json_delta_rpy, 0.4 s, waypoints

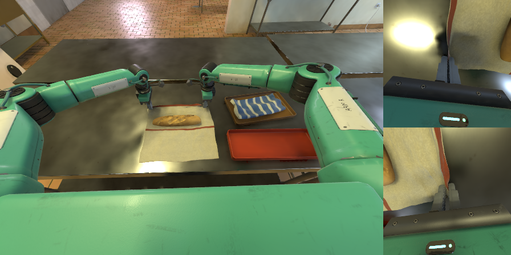R 677 -97 18, 0 1 -100, 100 1 0, 8. L 671 218 18, 0 0 -100, -100 -2 0, 2. Base. Camera 130 -2 583, 57 -2 -82, -3 -100 0

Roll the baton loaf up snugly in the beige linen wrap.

{"right": {"position": {"x": -32.8, "y": 2.1, "z": 49.4}, "rotation": {"roll": 0.2, "pitch": -0.3, "yaw": 0.0}}, "left": {"position": {"x": -32.7, "y": 0.2, "z": 49.7}, "rotation": {"roll": 0.0, "pitch": -0.9, "yaw": -0.4}, "grip": 0.03}, "base": {"forward": 0.0, "left": 0.2, "turn_left": 0.0}}
